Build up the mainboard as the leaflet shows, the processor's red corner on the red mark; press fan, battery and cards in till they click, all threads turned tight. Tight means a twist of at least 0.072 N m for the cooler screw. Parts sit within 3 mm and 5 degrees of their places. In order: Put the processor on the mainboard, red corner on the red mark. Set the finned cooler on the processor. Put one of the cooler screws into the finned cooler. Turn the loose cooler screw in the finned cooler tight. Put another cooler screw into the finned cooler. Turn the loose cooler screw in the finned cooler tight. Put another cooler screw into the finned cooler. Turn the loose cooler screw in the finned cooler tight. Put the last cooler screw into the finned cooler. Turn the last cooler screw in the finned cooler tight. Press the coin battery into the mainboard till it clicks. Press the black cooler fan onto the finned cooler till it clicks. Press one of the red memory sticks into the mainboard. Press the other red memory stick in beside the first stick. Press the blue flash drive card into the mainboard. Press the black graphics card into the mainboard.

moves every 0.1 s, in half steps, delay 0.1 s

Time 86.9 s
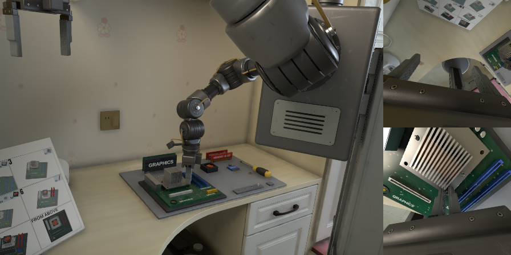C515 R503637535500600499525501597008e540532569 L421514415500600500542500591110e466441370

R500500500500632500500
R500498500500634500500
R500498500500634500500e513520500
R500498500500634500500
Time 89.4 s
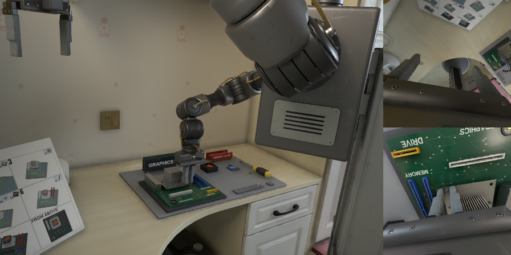C515 R503637535500600500418500443014e549547567 L421514415500600500542500591110e466441370

R501500498500424500500
R501500498500386500500
R500500500499370502500e490476507
R500500500500368500500
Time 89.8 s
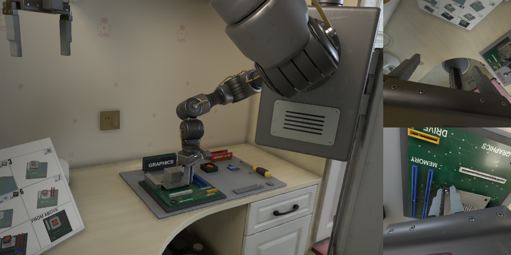C515 R503637535500600500469500405014e547544568 L421514415500600500542500591110e466442370

R500500500500368500500
R501500498500368500500
R500500500499366502500e486472505
R500500500499368502500
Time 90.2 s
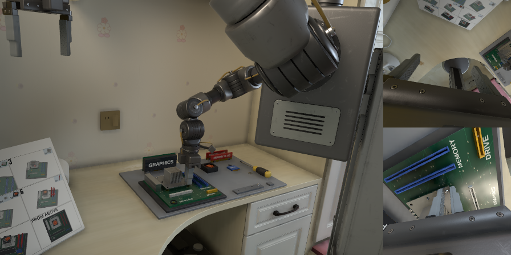C515 R503637534500600500546500411014e546541569 L421514415500600500542500591110e466442370

R500498500500368500500
R500500500502368501500
R500500500500368500500
R500500500500368500500e483474500
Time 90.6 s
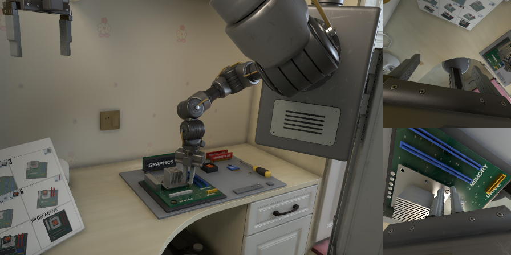C515 R503637535499600500600501491014e542535569 L421514415500600500542500591110e466441370

R500500500500368500500
R501500498500366500500
R500500500500368500500e481474496
R500500500499368502500
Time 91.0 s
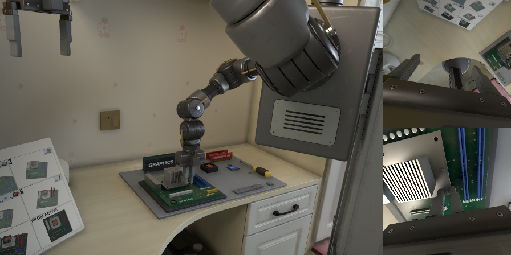C515 R503637534500600499577500564014e539532569 L421514415500600500542500591110e466441370

R500500500499368502500
R501500498500368500500e476472492
R500500500500366500500e485484494
R499500502500366500500
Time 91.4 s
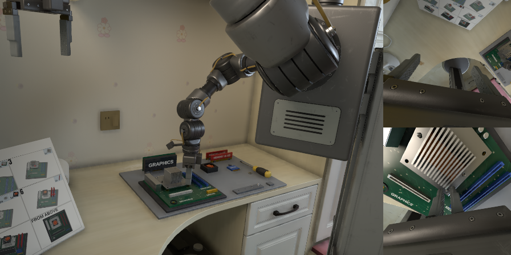C515 R503637534500600499487501599014e534526567 L422514415500600500542500591110e466441370

R502500501500366500500e500500500
R500500500500394500493
R500500500500442500500
hold
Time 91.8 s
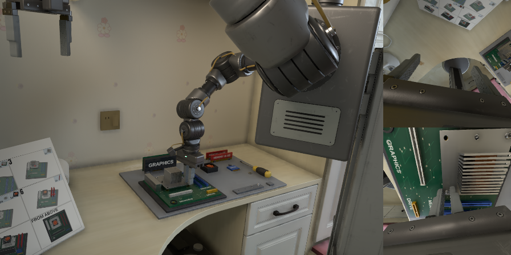C515 R503637535501600500426501567009e534525567 L422514415500600500542500591110e466441370

hold
R500500500500528500500
R500500500500574500497
R500500500500614500500
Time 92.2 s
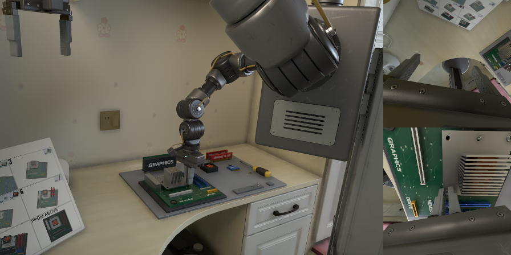C515 R503637535501600500440501580008e535526567 L421514415500600500542500591110e466441370

R498500499500630500500
R498500499499634502500
R498500499499634502500
R498500499500634500500e519522504
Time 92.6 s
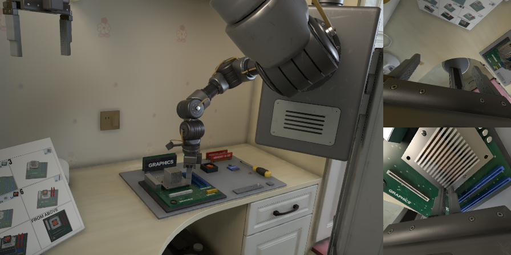C515 R503637534500600499513501599008e539531568 L422514415500600500542500591110e466441370

R500500500500634500500
R499500502500634500500
R499500502500632500500
R499500502500632500500e514520501
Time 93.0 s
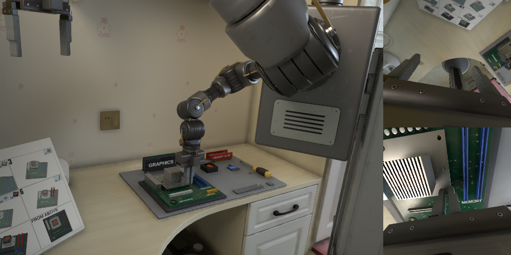C515 R503637534500600500586501551008e542536569 L421514415500600500542500591110e466441370

R499500502500632500500
R499500502500634500500
R499500502500634500500
R499500502499634502500
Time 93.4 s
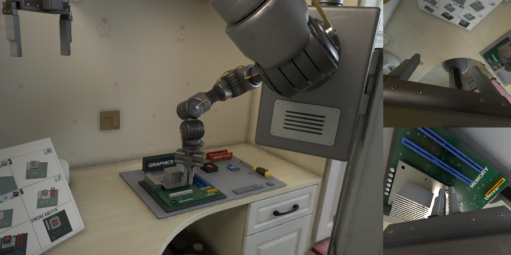C515 R503637534500600500589500455008e546542568 L421514415500600500542500591110e466441370

R500500500500634500500e514518498
R500500500500632500500
R500500500500632500500
R500500500500632500500e503506500
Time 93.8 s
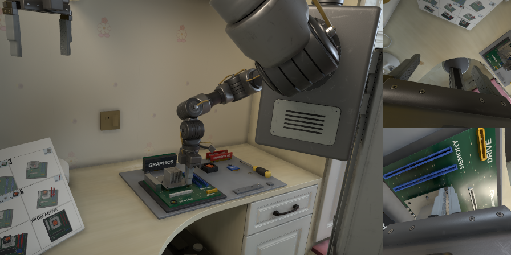C515 R503637535500600500531500405008e548544568 L421514415500600500542500591110e466441370

R500500500500634500500
R500500500500632500500e502508497
R500500500500634500500
R500500500500606500500
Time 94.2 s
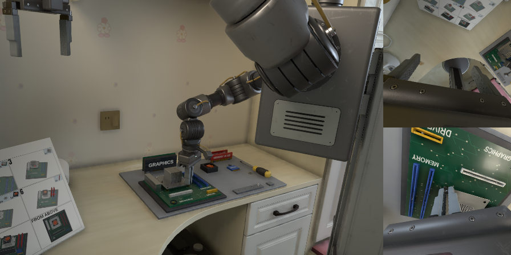C515 R503637535500600500436500423008e549547567 L421514415500600500542500591110e466441370

R500500500500560500500
hold
hold
hold
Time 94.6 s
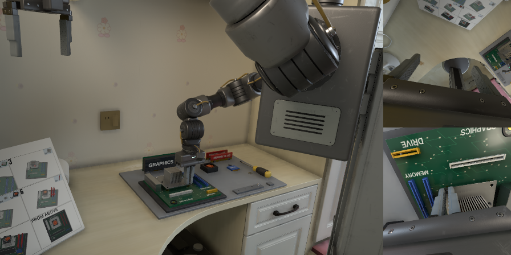C515 R503637535500600500418500442008e550549567 L422514415500600500542500591110e466441370

R500500500500500500506
hold
hold
hold
R500500500500474500500
